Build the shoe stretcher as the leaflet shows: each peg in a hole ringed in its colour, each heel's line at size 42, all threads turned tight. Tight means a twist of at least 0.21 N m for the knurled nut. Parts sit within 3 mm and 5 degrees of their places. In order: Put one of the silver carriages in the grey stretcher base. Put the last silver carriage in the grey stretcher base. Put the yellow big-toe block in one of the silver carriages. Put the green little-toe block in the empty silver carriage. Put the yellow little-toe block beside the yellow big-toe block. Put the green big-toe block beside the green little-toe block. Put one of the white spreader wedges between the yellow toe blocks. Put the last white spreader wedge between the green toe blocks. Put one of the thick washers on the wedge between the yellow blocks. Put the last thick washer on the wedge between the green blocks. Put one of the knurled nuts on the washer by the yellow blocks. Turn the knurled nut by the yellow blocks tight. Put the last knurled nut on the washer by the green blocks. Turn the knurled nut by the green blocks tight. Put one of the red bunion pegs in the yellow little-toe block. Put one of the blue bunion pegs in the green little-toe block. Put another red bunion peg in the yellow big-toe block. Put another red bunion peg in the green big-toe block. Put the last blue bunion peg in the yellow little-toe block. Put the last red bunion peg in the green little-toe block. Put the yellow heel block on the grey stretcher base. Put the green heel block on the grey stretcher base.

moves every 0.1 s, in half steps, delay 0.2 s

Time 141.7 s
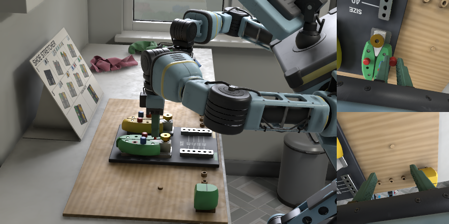C523 R518664680499600500507500600072e567615736 L493664590501600501495501400016e536616523

R569512572500500500500 L468536512
R551516551 L490530502
R533518534
R516512517
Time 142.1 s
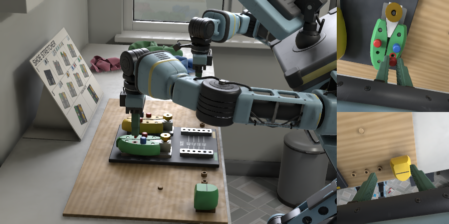C523 R535667698499600500507501600072e590620751 L481668596500600501495501400016e532618538

hold
hold
R500500500
R500502500
R500514502 L500504500
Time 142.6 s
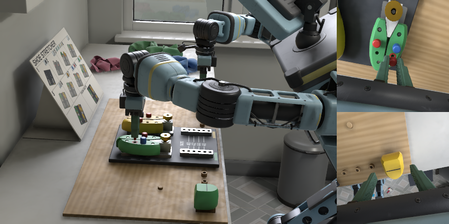C523 R537669700499600500507500600072e593621752 L481669596500600501495501400016e532618537

R500526502 L498510500
R500534500 L498514500
R500538500 L500514500
R500536500 L500514500
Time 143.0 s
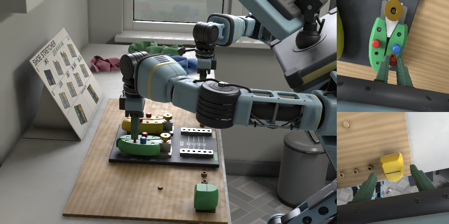C523 R537673700500600500507500600072e593623752 L481670596500600500495500400016e532619538

R500532500 L500516500
R500524500e498500498 L500514500
R500518500 L500512500
R500508500500498500500
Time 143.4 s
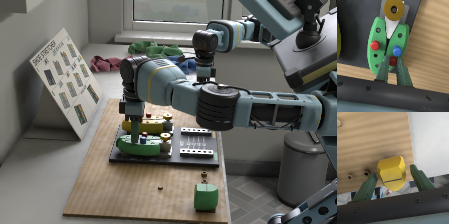C523 R537680700500600500507500600072e593624753 L481673596500600500495500400016e532621537

hold
hold
R500500500500500500460 L500504500500500500510
R500500500500500500460
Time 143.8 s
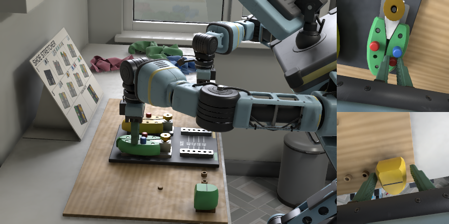C523 R537681700500600500506500600072e593624753 L481674596500600501495501400016e532621537

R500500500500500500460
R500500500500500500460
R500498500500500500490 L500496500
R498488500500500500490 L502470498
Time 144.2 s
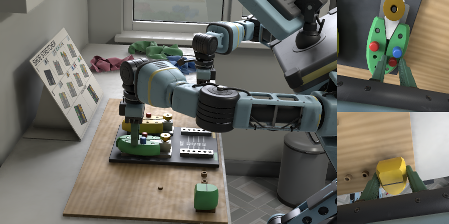C523 R537681700500600500506500600054e593624753 L481674596500600501495501400026e532621537

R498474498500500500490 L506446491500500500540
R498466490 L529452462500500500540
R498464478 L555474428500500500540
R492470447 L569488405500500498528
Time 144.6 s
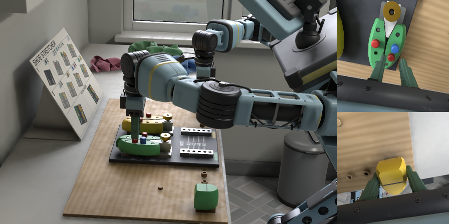C523 R536677700500600500506500600054e592623752 L483666593500600501495501400044e533617533

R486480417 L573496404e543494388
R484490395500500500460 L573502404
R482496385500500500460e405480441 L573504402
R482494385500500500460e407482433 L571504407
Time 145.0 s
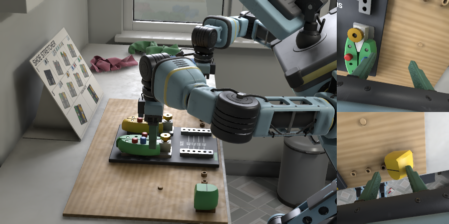C523 R534672687500600501506500600048e584621748 L496664575500600500495500400072e539617514

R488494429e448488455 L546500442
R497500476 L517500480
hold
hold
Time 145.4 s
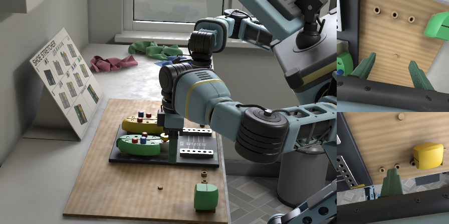C523 R531671668500600501506499600000e566617736 L508665559500600501495501400072e551618495

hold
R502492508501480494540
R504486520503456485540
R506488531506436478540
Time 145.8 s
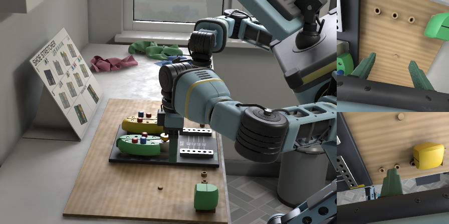C523 R531671668500600501505499600000e567617736 L508665559500600500495500400072e551618495

R508492539510422476540
R507494544514416477540e489494488 L500500500
R505494544518414478532e487484484
R503494546522414479500e491462483
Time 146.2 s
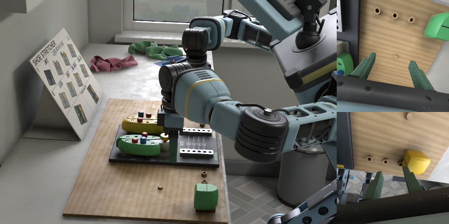C523 R533669677515598512448497586058e565617735 L508665560500600500495500400072e551618495

R501496547525414483500e496438480
R499498545526418489500e504442487
R496500540523426493500e505470495
R496504529520444496500
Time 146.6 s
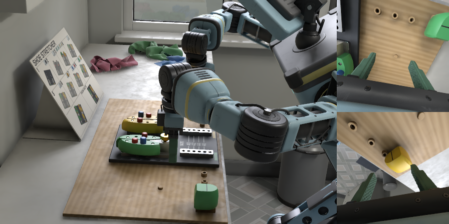C523 R533668687511592538408495538075e565607732 L508665559500600500495500400072e551618495

R498508519514462499500
R498506509506480501500
R498502502
R500500500500500500500
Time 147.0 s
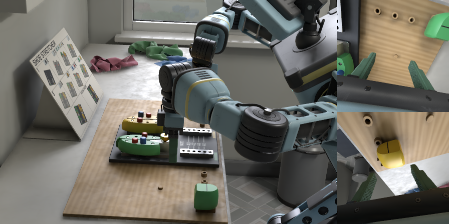C523 R532669691498587549400494507075e565606732 L508665560500600500495500400072e551618495

hold
R500502500
R500514500
R498528502500502500500
R498538500
R498542500
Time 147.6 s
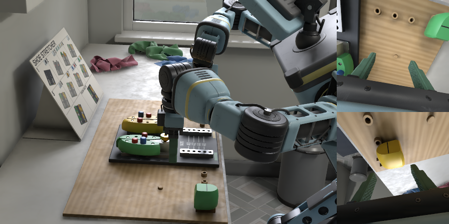C523 R532670691498587549400494507075e565607732 L508665560500600500495500400072e551618495

R498540500
R498532500
R498524500e495508497
R500520500e498500498
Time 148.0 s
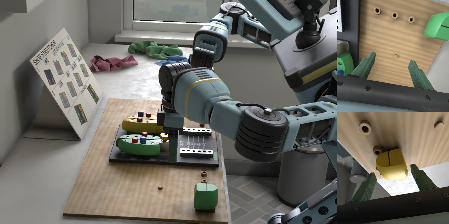C523 R532679691499587550400494508075e563611732 L508665560500600500495500400072e551618495

R500510498e498500498
hold
R500500500
hold
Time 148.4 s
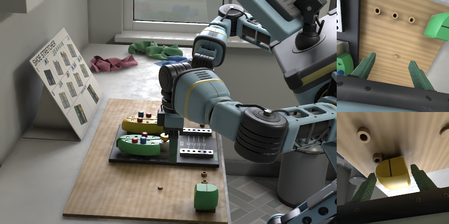C523 R532682691499587550400494508075e562612731 L508665560500600500495500400072e551618495

R500500500500500500460
R500500500500500500460
R500500500500500500460
R500500500500500500490
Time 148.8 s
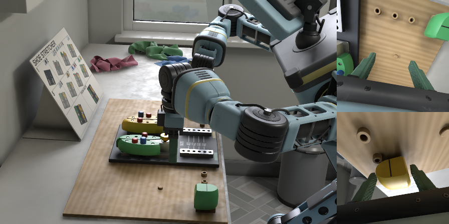C523 R532683691499587550400494508060e562613731 L508665560500600500495500400072e551618495

R500496500498500500490
R500476500498500500490
R499458494496500501500
R497462472482500501500
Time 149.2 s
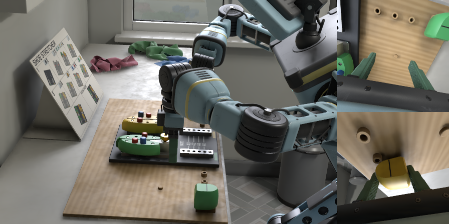C523 R532682691499587549400494508060e563612732 L508665560500600500495500400072e551618495

R494476450465498501500
R494488438455498501500
R493492434451498501500e520506520
R493494432449498502500
